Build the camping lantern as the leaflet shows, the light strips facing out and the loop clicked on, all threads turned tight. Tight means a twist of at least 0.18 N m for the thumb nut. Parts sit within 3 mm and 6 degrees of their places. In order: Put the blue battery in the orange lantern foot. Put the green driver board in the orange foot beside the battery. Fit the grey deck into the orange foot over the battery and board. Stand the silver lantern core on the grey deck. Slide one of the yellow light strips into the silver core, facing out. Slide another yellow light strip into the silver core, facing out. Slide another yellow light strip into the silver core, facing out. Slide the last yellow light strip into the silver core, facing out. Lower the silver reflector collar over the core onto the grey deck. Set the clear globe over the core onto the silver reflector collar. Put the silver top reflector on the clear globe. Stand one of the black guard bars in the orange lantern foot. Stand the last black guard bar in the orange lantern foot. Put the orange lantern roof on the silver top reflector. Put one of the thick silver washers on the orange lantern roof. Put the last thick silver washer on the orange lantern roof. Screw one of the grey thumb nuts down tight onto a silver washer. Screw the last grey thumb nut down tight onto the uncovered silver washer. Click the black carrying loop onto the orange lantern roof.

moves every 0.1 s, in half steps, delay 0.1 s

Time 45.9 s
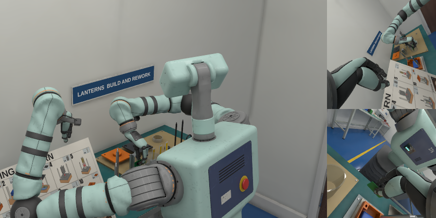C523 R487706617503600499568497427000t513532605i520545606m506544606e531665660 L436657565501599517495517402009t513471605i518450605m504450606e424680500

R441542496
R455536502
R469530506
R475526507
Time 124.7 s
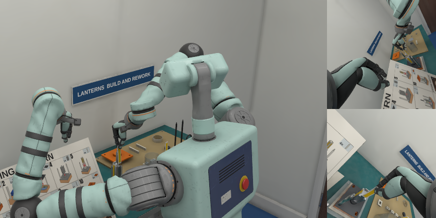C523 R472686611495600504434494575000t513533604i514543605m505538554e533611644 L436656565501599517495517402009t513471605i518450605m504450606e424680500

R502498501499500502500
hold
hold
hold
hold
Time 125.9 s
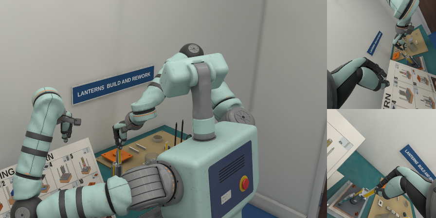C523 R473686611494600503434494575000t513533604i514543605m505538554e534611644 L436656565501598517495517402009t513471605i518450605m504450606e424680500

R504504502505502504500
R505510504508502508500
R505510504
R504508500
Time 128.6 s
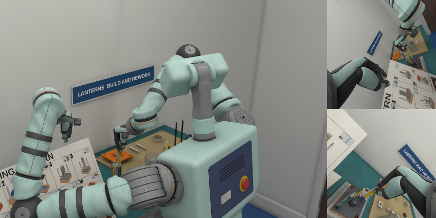C523 R473690612490599508436487575000t513533604i514543605m505538554e531612643 L436656565501598517495517402009t513471605i518450605m504450606e424680500

hold
hold
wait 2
R502498501500498500500
R502498501500496500500
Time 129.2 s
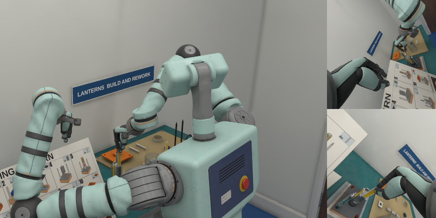C523 R473690612490599508435487575000t513532604i514543605m505538554e531612643 L436656565501598517495517402009t513471605i518450605m504450606e424680500

R502502501
R503504499
R503504499
R504504500
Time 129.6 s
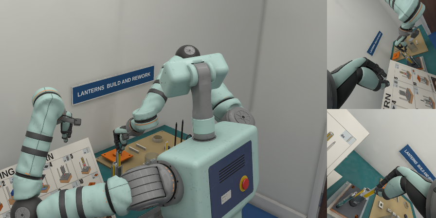C523 R473691612490599508434487574000t513532604i514543605m505538554e530612643 L436656565501599517495517402009t513471605i518450605m504450606e424680500

hold
hold
R502498501
hold
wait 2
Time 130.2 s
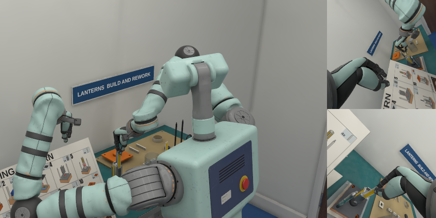C523 R473692612490599508434487574000t513532604i514543605m505538554e530613643 L436656565501598517495517402009t513471605i518450605m504450606e424680500

hold
R503498499502498501500
R503500499
R503514499
R503528499
R502534501
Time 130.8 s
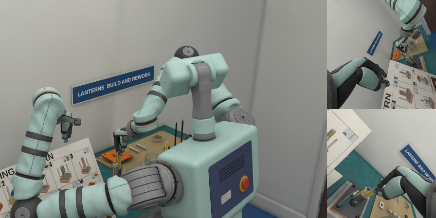C523 R473694612490599509434487574000t513532604i514543605m505538554e528615643 L436656565501598517495517402009t513471605i518450605m504450606e424680500

R502536501
R504534500
R504528500
R503518499
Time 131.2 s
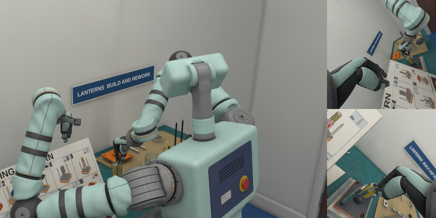C523 R473702612490599509434487574000t513532604i514543605m505538554e524619642 L436656565501599517495517402009t513471605i518450605m504450606e424680500

R502510501
hold
hold
hold
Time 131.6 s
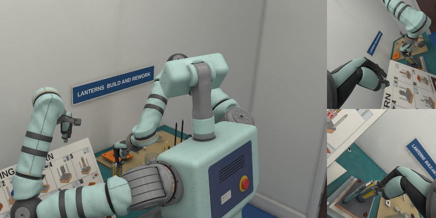C523 R473705612490599509434487574000t513532604i514543605m505538554e523620642 L436656565501598517495517402009t513471605i518450605m504450606e424680500

Rt500503500i500497499
Rt499500500i500499500
Rt500499500i500501500
Rt500498499i500502500
R504482502t501498500i500503500
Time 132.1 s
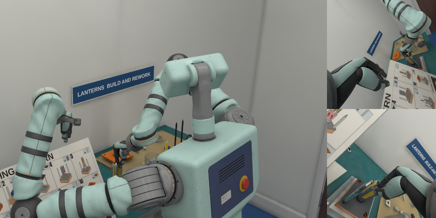C523 R473705612490599509434487574000t513530604i514543605m505538554e523620642 L436656565501598517495517402009t513471605i518450605m504450606e424680500

R506466502500502500500t501498500i500505500
R512466514500520500500t501494500i499513500m500499503
R519476528498540499500t500494500i498512499m500500505
R526484542498558499500t500497500i499508499m500500505
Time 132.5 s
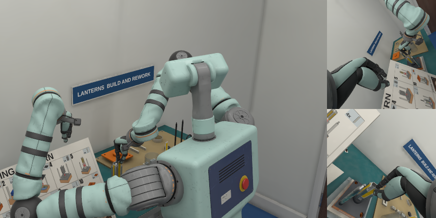C523 R474699614491599509442487580004t513526604i514548606m505537555e526616642 L436656565501598517495517402009t513471605i518450605m504450606e424680500

R532488553499570497500t499501500i499503500
R535492561497576497500m500500502
R538496564496578498500i500499500m500500502e509514519
R541498566497578501500i500499500e514520528
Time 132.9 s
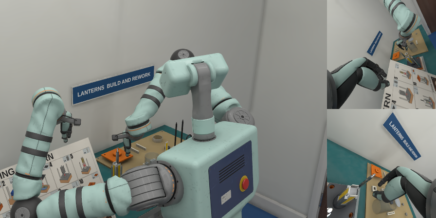C523 R481697626497599510491490599007t513526604i513554606m505537560e528617644 L436657565501598517495517402009t513471605i518450605m504450606e424680500

R542498568498576499500m500500502
R541500570498576499500
R541502570497578501500
R543504571497576501500
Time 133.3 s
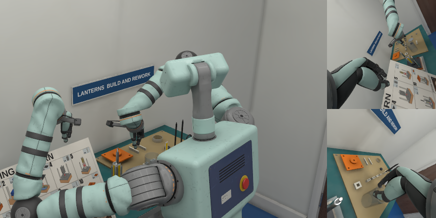C523 R489698641502600507548493588007t513526604i513553606m505537562e533621651 L436656565501598517495517402009t513471605i518450605m504450606e424680500

R543506571499574502500
R543506571499576502500
R543506571499576502500
R543508571499574502500
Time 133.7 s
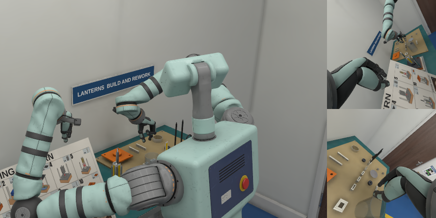C523 R499700657504600503588495546007t513526604i513553606m505537562e541626658 L436656565501598517495517402009t513471605i518450605m504450606e424680500

R544510569498574504500
R542512568500576504500
R541512566501576503500
R540514563501574503500
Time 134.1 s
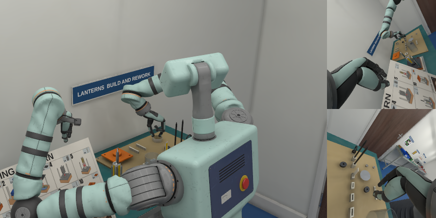C523 R507702672503600500599497490007t513526604i513553606m505537562e550633664 L436656565501598517495517402009t513471605i518450605m504450606e424680500

R539518561501574503500
R535524554503568503500
R530526546503558503500
R520528530501534503500
